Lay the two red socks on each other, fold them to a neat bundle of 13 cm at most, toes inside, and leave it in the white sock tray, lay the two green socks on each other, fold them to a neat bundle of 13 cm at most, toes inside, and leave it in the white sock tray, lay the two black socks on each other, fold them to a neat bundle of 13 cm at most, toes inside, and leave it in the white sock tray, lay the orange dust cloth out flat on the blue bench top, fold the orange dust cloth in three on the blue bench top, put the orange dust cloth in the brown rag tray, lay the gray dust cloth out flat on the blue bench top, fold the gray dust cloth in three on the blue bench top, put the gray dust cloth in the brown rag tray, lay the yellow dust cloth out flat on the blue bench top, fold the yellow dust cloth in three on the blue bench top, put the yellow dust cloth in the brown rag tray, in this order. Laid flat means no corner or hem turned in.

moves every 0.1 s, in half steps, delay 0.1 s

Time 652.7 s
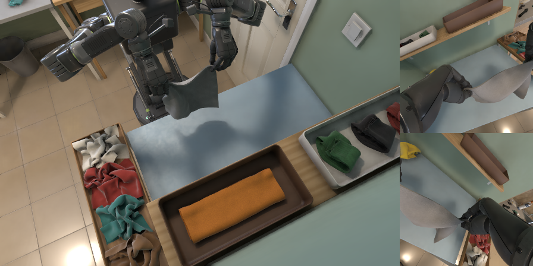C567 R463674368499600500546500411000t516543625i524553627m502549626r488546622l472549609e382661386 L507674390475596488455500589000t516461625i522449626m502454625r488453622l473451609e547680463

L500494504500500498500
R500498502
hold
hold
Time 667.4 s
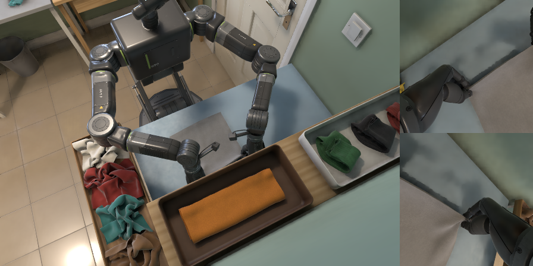C567 R491750307482595524542529414000t515543624i524553627m502549626r488546622l472549609e414694340 L540750332474594520461471587000t516461625i522449626m502454625r488453622l473451609e560706420

R515508469504500502500 L516508467504500498500
R515508469 L513506469
R513506471502500502500 L513506471502500500500
R513504475 L513504475504500500500
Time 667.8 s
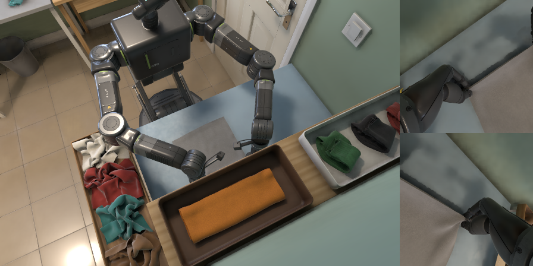C567 R495752300481594527542532415000t515543624i524553627m502549626r488546622l472549609e422695343 L543752325474594523461468586000t516461625i522449626m502454625r488453622l473451609e554705414

R510502479502502500500 L510504479
R508500483502502500500 L508502483502500498500
R505500488 L505500488
hold
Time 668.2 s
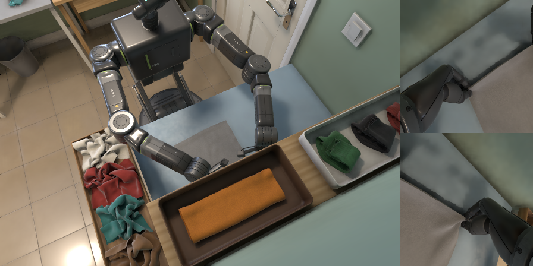C567 R497753296480594528541534415000t515543624i524553627m502549626r488546622l472549609e428696344 L546753321474593525461466586000t516461625i522449626m502454625r488453622l473451609e549705410

hold
R498496502
hold
hold
hold
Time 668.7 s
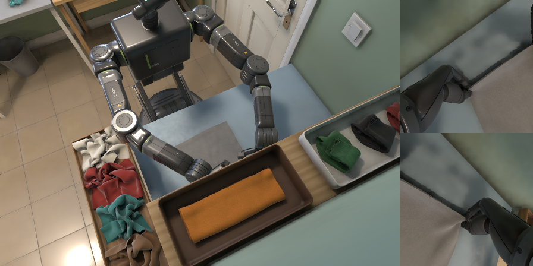C567 R497753296480594528541534415000t515543624i524553627m502549626r488546622l472549609e429696345 L546753321474593525461466586000t516461625i522449626m502454625r488453622l473451609e548704409

R498498500t503529486r500501500 L500498500t503469485
R498498498t502518491i497490495m502497497r499507501l499506501 L502498498t502479491i498510496m501500499r499493501l498494501
R499498494t500495498i497506499m502511499r499516502l498513501 L504496496t500501498i499493500m501486501r498484501l498486501
R499498492t500480500i498515499m502517499r498525502l499523500 L505496494t500516499i499482500m500479501r499476501l499479501
R497498492t500476501i498517499m501518500r500516500l501519500 L505496494500500498500t500520500i500480499m500478500r500484499l501483500
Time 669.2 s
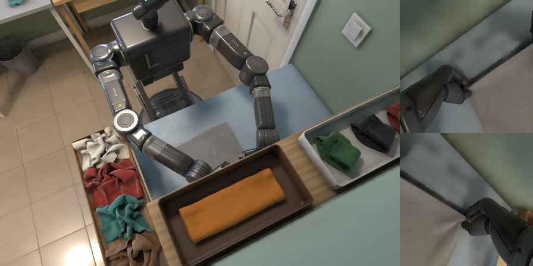C567 R497753294480594528541534415000t515542623i523557626m503555625r487557623l471558610e430697346 L547753320474593525461466586000t515461624i521445626m503447625r486443623l471442610e547704408

R497498494498500500500t500479501i498516499m501514499r501507498l502512499 L504498496t500518501i500483499m501485500r502493498l501491499
R497496494t500492500i499507500m501509500r501504498l501505499 L506498499498500498500t500507500i500493499r501496499l501494499
R499496494i500501500m500504500r501504499 L504498498498500498500t500501500
R498496496498500498500t500501500 L504496498498500498500i500501500
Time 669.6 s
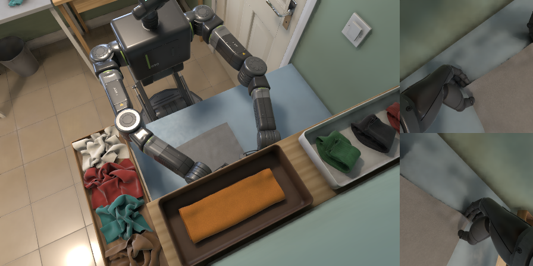C567 R497753292480594528541534415038t515520624i521574625m504572625r487570622l472574609e432697346 L548753318475594525460467586037t515479624i521427625m504428625r487429621l472427610e546704407

R498498498 L502496498498500498500
R494498495 L502496498498500498500
R496496498498500500500 L502496498498500496500
R498494498496498498500 L502492500
